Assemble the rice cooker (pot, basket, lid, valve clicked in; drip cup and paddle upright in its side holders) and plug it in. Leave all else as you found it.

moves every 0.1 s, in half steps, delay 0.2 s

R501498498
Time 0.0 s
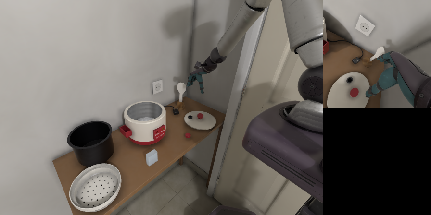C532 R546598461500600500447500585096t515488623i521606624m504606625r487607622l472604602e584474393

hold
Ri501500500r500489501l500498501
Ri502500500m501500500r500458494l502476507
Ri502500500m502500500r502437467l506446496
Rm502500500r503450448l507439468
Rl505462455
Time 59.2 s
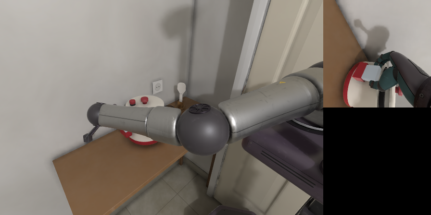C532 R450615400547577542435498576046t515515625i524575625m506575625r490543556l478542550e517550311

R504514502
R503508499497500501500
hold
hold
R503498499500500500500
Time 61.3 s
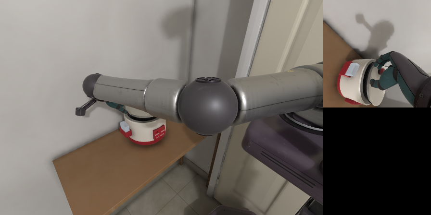C532 R455589402544585530452494587035t515522625i524572626m506572625r490540566l479539560e517533308

R605470607500538522500t501508498i500495499m500495499r500500497l500501498
R607486612501536521500t500501500i500501500m500499500r499500500l500501500
R606498614501536521500m500501501r500500501l500500501
R605504615501536521500e486498560
R604508615501536521500m500501500
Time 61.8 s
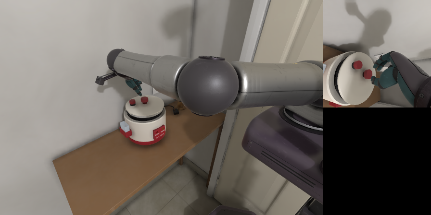C532 R475581422536591518478489597026t515526624i524568625m506568625r490540565l479540559e516527315

R603510616501534521500
R603514616501534521500
R601516615501534521500
R600518617501534521500i500499500e494504602
R600520617501534521500e498508606
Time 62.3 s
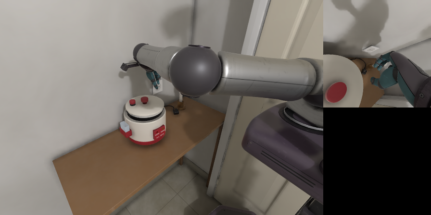C532 R494584445526596511504488599030t515525625i524570625m506569625r490540566l478539560e513526331

R600522617501534521500e503512614
R598524616499534520500
R597524614501534521500
R594522612501534521500
R586520601500532518500
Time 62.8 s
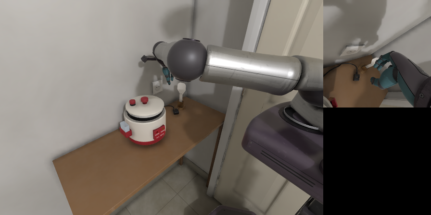C532 R513589468515599505529490595029t515525625i523569625m506569625r490540566l478539560e514527354

R576518590501528516500e529520599
R563514572500522513500
R549512554502516510500
R532506534
hold
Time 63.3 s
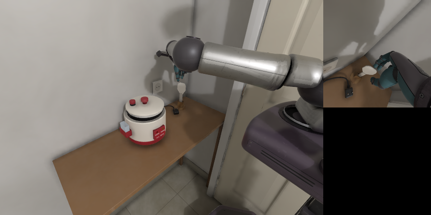C532 R528593487504600503548495588029t515525625i523569625m506569625r490540566l478539560e519529372

R508500506
hold
hold
hold
R504518500499500502500
R505536503
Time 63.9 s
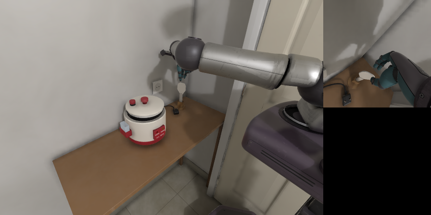C532 R530594490503600504550495586029t515525625i523569625m506569625r490540566l478539560e520530375

R505548503
R505548503499498502500t500506500i500495500m500495500
R504544500
R504536500t500506500i500495500m500495500
R503526499t500505500i500495500m500495500
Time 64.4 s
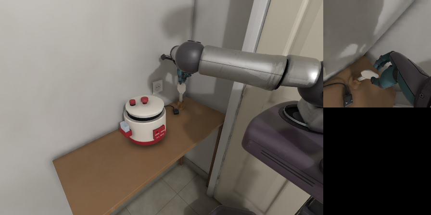C532 R531602491502600503550496587022t515529625i524565626m506565625r490540566l478539560e521533376

R503514499t500505500i500495500m500495500
Rt500505500i500494500m500495500
Rt500505500i500494500m500495500
Rt500505500i500494500m500495500
Rt500505500i500494500m500495500
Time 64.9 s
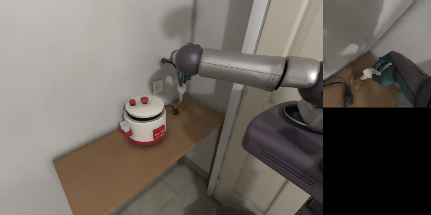C532 R531605490502600503549496587007t515536625i524557626m506558625r490540566l478539560e521535377

Rt500502500i500495500m500495500
Rt500506498i499497499m500498499
Rt501515495i498494497m499495497r500500498l501500498
Rt502523490i498491495m499492495r500500497
Rt503523490i498490495m499491494l501500497
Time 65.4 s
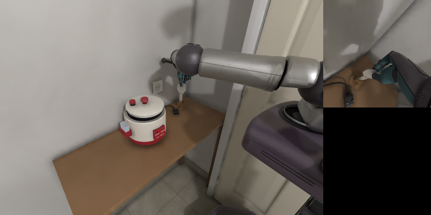C532 R531605490502600503549496587001t515538625i524553626m506555626r490540566l479539559e521535377

Ri497488495m499489494r500500497
R503494499r500500497l500500497
R503480499m499489495r500500497
R503462499r500500497l500500498e500488500
R503446499t503522491r500500497l500501498
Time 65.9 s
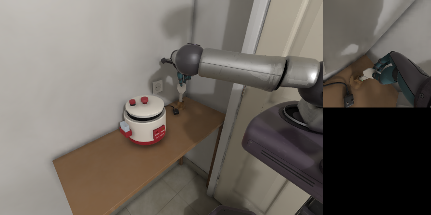C532 R531605490502600503549496587000t515540624i524554626m506555625r491540561l479539555e521535376

R503436499
R502434496r499501498l500501498
R500432491502502501500
R491442469503506504500
R479452443504510506500r500501499l500501499
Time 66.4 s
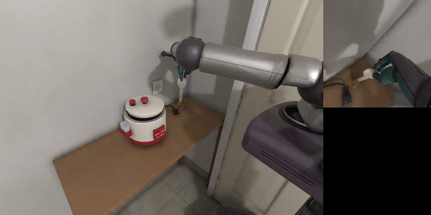C532 R531593490502600504550496587000t515540624i524554626m506554625r490541557l479541552e521529375

R465458413507516508500e469486411
R457458394509520509500e466490389
R452460382510522512500r500502499e468498377
R450460377510522512500e475498376
R450462377510522512500e482502375
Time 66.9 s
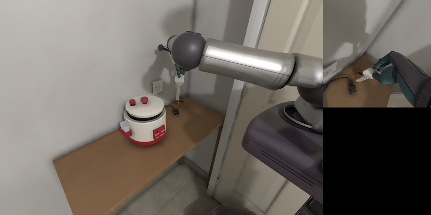C532 R523584474497600509558495581000t515540624i524554626m506554625r490542556l478542551e515525357

R451464375508522511500e490504372
R450468377508522511500e497510377
R453474380508522511500e502514385
R456482391508520511500e506516398
R463488405506516510500e509518411
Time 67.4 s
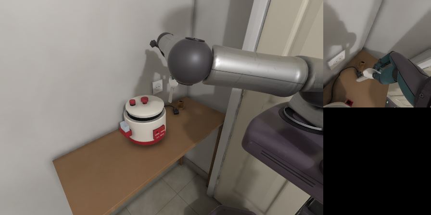C532 R512577450491598516570495571000t515540624i524554626m506554625r490543556l478542551e513526332

R471496425505514507500
R478500442504510506500
R487504464
hold
hold
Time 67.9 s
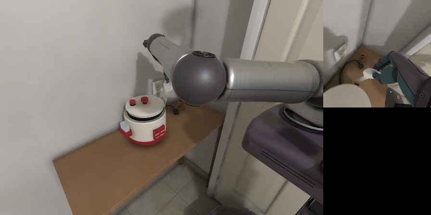C532 R506576435487597521577496564000t515540624i524554626m506554625r490543556l478542551e515529319

hold
hold
R489504490502504501500
R476510481502508501500
R470514476504508502500
R471516477504508502500
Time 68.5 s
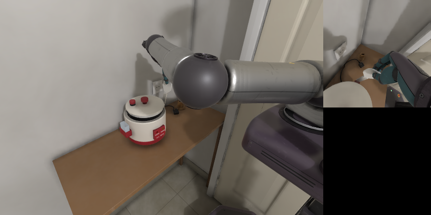C532 R505577434487597522578496563000t515540624i524554626m506554625r490543556l478542551e515530317

R481516484501506503500
R492516489
R502512492
R506508492
R509506491
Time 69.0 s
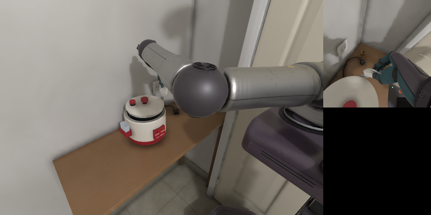C532 R500580431487596524581496559000t515539624i523553626m506554625r490543556l478542551e515533316

R510506494498500499500
R507506499
R504506504496500496500
R499506511496500496500
R496506518494500495500
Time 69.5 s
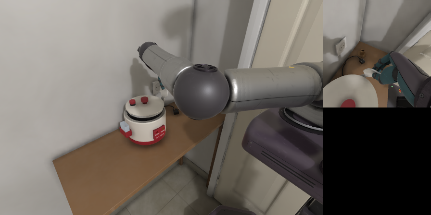C532 R501582430488597523581496559000t515539624i523553626m506554625r490543556l478542551e515533316

R496506522492500494500
R496506522492500494500
R498504517
hold
hold
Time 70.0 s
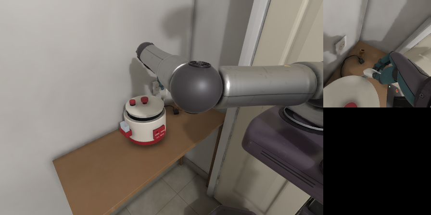C532 R500584433492598518581496559000t515539624i523553626m506554625r490543556l478542551e513533322

hold
hold
R497514514492500494500
R492530530486500488500e492520556
R488546537483500485500
R487556536483500485500
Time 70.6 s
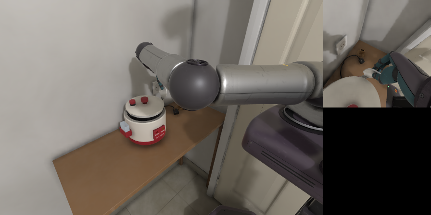C532 R499585435494599516580495559000t515539624i523553626m506554625r490543556l478542551e513534327

R487552525487498489500
R489544517491498491500t502517494i498490496m500493497
Rt501506498i499497499m500497499
R498510504496500498500t500499500i500501500m500501500
Rt500497500i500503500m500503500
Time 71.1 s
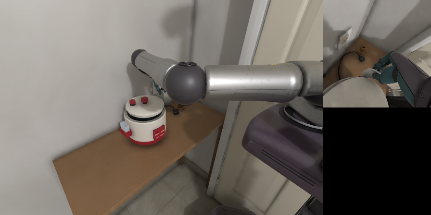C532 R496595440503600506580494560000t515539624i524553626m506554625r490543556l478542551e512539338

R504494502t500496500i500505500m500505500
R503480499t500493500i500509500m500508500r500498504l501498502
R503464499i500507500m500506500l500499503
R503446499t500497500i500504500m500503500r500498507l500498506
R503436499
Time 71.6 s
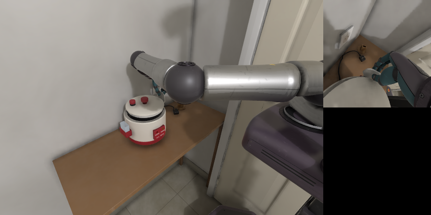C532 R496595441504600505580494560014t514532625i524561626m506561625r490542558l479541552e512537339

R503434499r500500504l500500503e503474499
R504444497r500500502l501500502
R503462499r500500502
R503478499
Rr500500501l500500501
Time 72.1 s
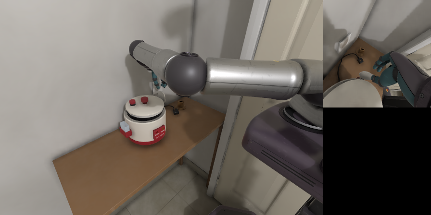C532 R496583441503600505580494560017t515531625i524563626m506563625r490540565l479539558e512532338

hold
hold
hold
hold
hold
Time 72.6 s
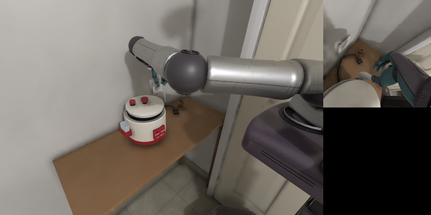C532 R496582441503600505580494560017t515531625i524563626m506563625r490540566l479539559e512532339

hold
hold
Rt500498501i500503501m500499499
Rt500487502i499515503m499489490
Rt500472501i496530501m499480472
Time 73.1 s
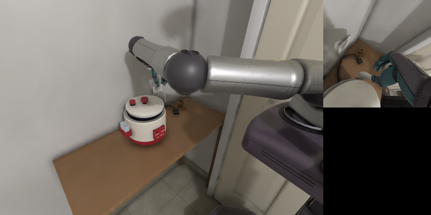C532 R496582441503600505580494560017t515531625i524563626m506563625r490540566l479539560e512532339

Rt501464498i496535497m500482458
Rt501470496i493526495m501495465
Rm501500481
Rm501500494
Rm500500496
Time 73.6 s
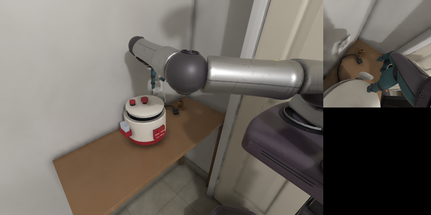C532 R496582441503600505580494560066t515492624i517603624m506544580r490540566l479539560e512532339

hold
hold
hold
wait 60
R511498505502490496500t500517502i500483502
R520498514504478491500t500518502i500482502
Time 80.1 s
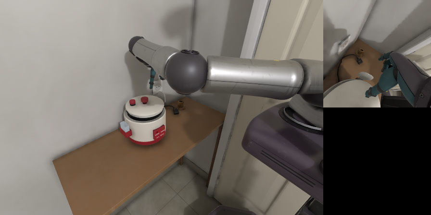C532 R496582441503600505580494560072t515488623i515605624m506544575r490540566l479539560e512532339

R529498523504464487500t500515501i500485501
R535498529506458483500t500511500i500489500
R538498530507454481500t500503500i500497500
R539498533507452481500t500511499i500490499m500500498r500500499l500500499
R541498534507450481500t500502500i500498500m500499500r500500501l501500500e502506470
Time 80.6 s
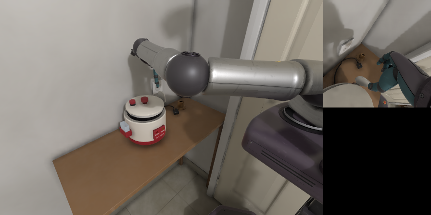C532 R501582445510599510564486576039t515509625i515583626m506544575r490540566l479539560e512532334

R539500533507450481500t500510499i500490499m500500498r500500499l500500499e503498472
R540502531507450481500t499500500i500501500m500500501r500500501l500500501e503494477
R538506528507452481500
R533512523507452481500t500497500
R529520519507452481500
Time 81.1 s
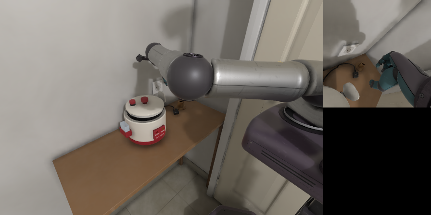C532 R508582452518597519532476592031t515515624i515578625m506544574r490540566l478539560e513531330

R523528516507450481500
R521534513507450481500
R517538511509450482500
R518540509509452482500
R516542508507452481500
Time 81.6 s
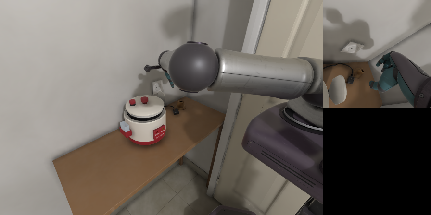C532 R513588456523593530496470595033t515514624i515579625m506544574r490540566l478539560e514524329

R516542508507452481500
R514544507507450481500
R514544507507450481500
R513544506506450483500
R509544504506450483500
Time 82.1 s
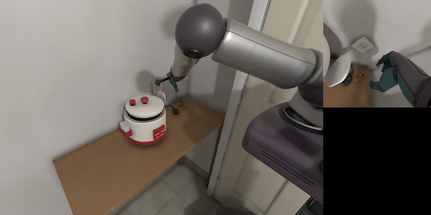C532 R516597459523588542461469587033t515514624i515579625m506544574r490540566l478539560e518507343

R509544504506450483500
R510546503506450483500
R512548504506450483500
R512550504505450485500
R512550504506450483500
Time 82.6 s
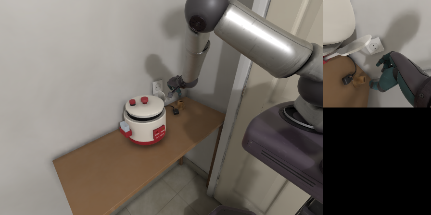C532 R517606460518583553430472566033t515514624i515579625m506544574r490540566l478539560e525501361

R513550504504450482500
R514552503504450482500
R513550504504450482500
R513552504506450483500e504550551
R513550504506450483500
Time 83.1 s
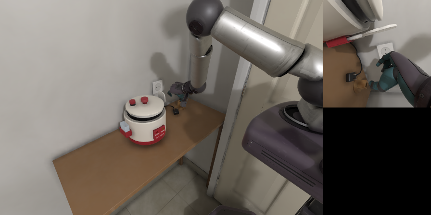C532 R519616462509579561409481537033t515514624i515579625m506544574r490540566l478539560e527506374

R513552504506450483500
R513552504504452482500
R513550506504454482500
R513546506506456483500
R513540504505460485500
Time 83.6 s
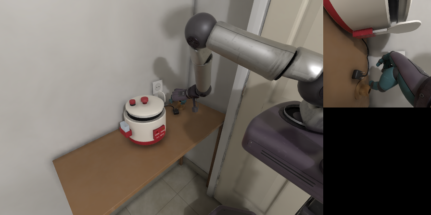C532 R520626463497576565400492504033t515514624i515579625m506544574r490540566l478539560e528517383

R512534504504466487500
R510526503503474490500
R506518501501480494500
R504512500502488496500
hold
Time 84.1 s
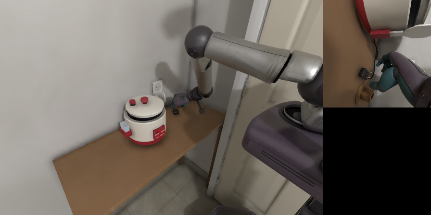C532 R522633464489575566402501482033t515514624i515579625m506544574r490540566l478539560e529524388

hold
hold
hold
R500518509500502500500
R498540517
R498554521499504497500e502554514
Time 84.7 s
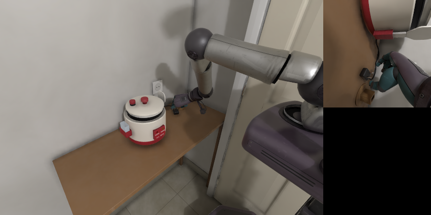C532 R522634464487574566402502479033t515514624i515579625m506544574r490540566l478539560e529526389

R498554521t500506500i500495500
R498548517
R499540515i500495500
R500526509t500504500i500496500
R502514505t500503500i500496500
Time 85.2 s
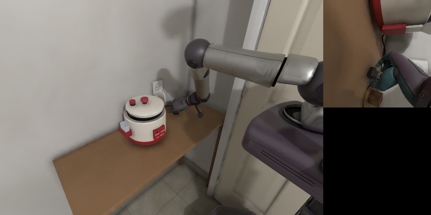C532 R521645468490575566402503481025t515519624i516575625m506544574r490540566l478539560e530535392

Rt500503500i500496500
Rt500503500i500496500
Rt500504500i500496500
Rt500501500i500499500
Rt500502500i500498500m500500498r500500498l501500498
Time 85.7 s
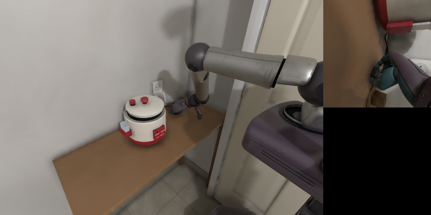C532 R521647469490575566402503481020t515522624i516571626m506544574r490540566l478539560e531537392

Rt500503499i500496499m500500497r500500497
Rm500500497l500500497
Rm500500498r500500498
Rt500504500
Rm500500499
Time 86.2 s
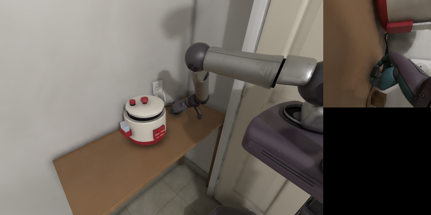C532 R521647469490575566402503481020t515522624i515570625m506544571r490540563l479539557e531537392

R503496499502500501500r500501499
R503484499505500503500
R501470498512500504500
R499450497522500504500
R496436498529498505500
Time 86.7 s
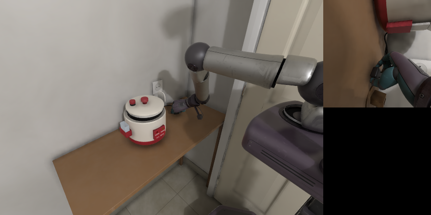C532 R521645469489573568402503481020t515522625i515570625m506544570r490541562l478539557e530536392

R492424498535498506500
R485418499538498508500
R479412501540500509500
R471408504545500509500e474478453
R467404504547498510500e473484451
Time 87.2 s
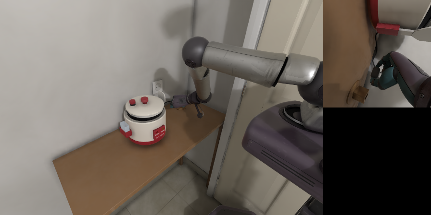C532 R518630469485555582402503481020t515522625i515570625m506544570r490541562l478539557e526530385

R464404504547498510500e476490454
R466406505547498510500
R468410506545500509500
R470420505540500509500
R473430504535500506500
